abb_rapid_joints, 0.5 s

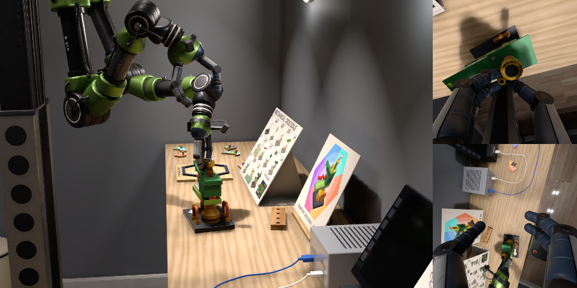R joints 46 2 140 37 -92 133, 423 -465 444, 33 -23 -92, -93 -26 -27, 65, tips 0 -42 145, 12 41 147, -12 41 146. L joints -42 21 74 37 -81 109, 438 -190 192, 0 0 -100, -37 -93 -1, 4, tips 0 9 145, 12 -12 146, -12 -12 146. Torso joints 817. Base. Camera 327 -1887 650, 9 97 -23, 100 -9 -1
T_ROB_R: MoveAbsJ [46.1,1.5,140.0,37.3,-92.3,132.9], vmax, fine, tool0;
T_ROB_R: g_MoveTo 65.4;
T_ROB_R: Set_thumb [0.0,-41.8,145.2];
T_ROB_R: Set_index [11.5,40.9,146.5];
T_ROB_R: Set_middle [-11.5,40.6,146.4];
T_ROB_L: MoveAbsJ [-42.1,21.0,74.3,37.3,-81.3,108.9], vmax, fine, tool0;
T_ROB_L: g_MoveTo 4.2;
T_ROB_L: Set_thumb [0.0,9.4,145.0];
T_ROB_L: Set_index [11.5,-11.8,146.1];
T_ROB_L: Set_middle [-11.5,-11.8,145.9];
Set_torso [817.5];
Set_base [0.0,0.0,0.0];

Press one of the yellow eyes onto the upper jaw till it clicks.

T_ROB_R: g_MoveTo 65.6;
T_ROB_R: Set_thumb [0.0,-42.1,145.2];
T_ROB_R: Set_index [11.5,41.7,146.5];
T_ROB_R: Set_middle [-11.5,41.1,146.4];
T_ROB_L: MoveAbsJ [-42.0,21.1,72.6,37.5,-80.0,107.9], vmax, fine, tool0;
T_ROB_L: g_MoveTo 0.0;
T_ROB_L: Set_thumb [0.0,-1.1,140.2];
T_ROB_L: Set_index [11.5,-2.3,142.5];
T_ROB_L: Set_middle [-11.5,-2.2,142.0];
Set_base [0.0,0.1,0.0];
